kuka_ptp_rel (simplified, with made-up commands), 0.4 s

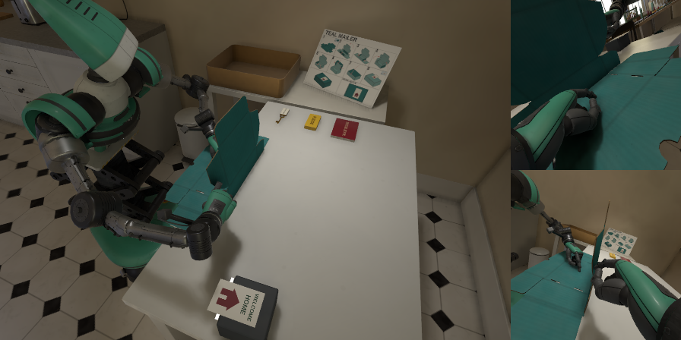R joints 79 37 -29 51 113 -105 -61, 598 -246 843, -28 48 -83, 19 88 44, 0, tips 33 78 94, 30 107 122, 5 41 64, -9 38 58, -22 38 55. L joints 58 49 -60 125 32 -44 44, 515 5 735, 17 -36 -92, -79 51 -34, 0, tips 33 -78 94, 29 -110 121, 5 -40 64, -10 -38 59, -22 -37 54. Torso joints 103. Base. Camera 845 -712 1476, -18 70 -69, 97 26 1

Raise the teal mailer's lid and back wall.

R: PTP_REL {A1 1.06, A2 -5.51, A3 0.38, A4 -4.40, A5 -1.40, A6 0.20, A7 -15.16}
L: SET_index({index_x -0.6, index_y 1.2, index_z 0.1})
